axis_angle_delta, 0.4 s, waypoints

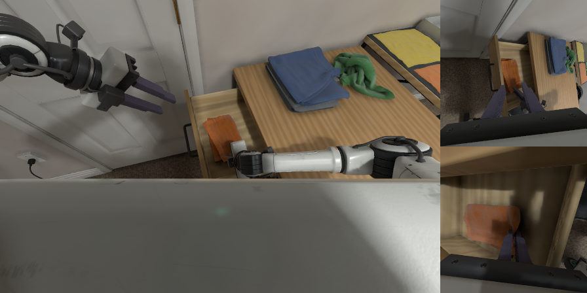R 413 -53 676, 46 12 -88, -85 -22 -47, 8. L 443 154 975, 32 -50 -81, 21 -79 57, 45. Base. Head 0 63. Camera 133 0 1323, 45 0 -89, 0 -100 0

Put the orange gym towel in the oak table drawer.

right position: 0.0 0.0 0.0; gripper: 2.3
left position: 0.0 0.0 0.0
base: 0.0 0.0 0.0
head: 0.0 -0.1
